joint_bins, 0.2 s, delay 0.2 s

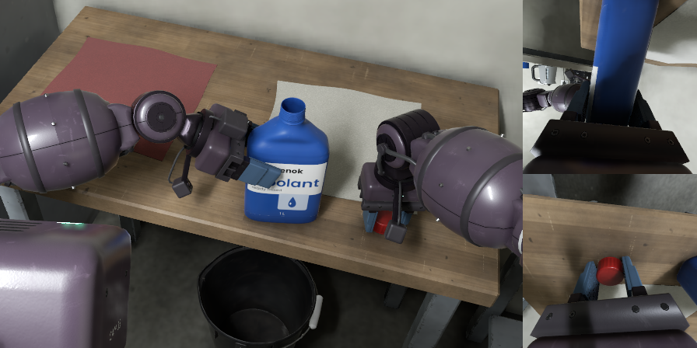R joints 88 51 -74 74 -99 75 -153, 768 -215 777, 0 -1 -100, -28 96 -1, 38. L joints 73 41 -51 86 101 -35 -44, 743 -28 876, 21 -89 -42, 97 23 -1, 57. Torso joints 142. Camera 129 -145 1519, 67 14 -73, 26 -96 5

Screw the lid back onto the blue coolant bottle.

133 133 130 135 131 135 130 82 128 128 128 128 128 128 128 137 128
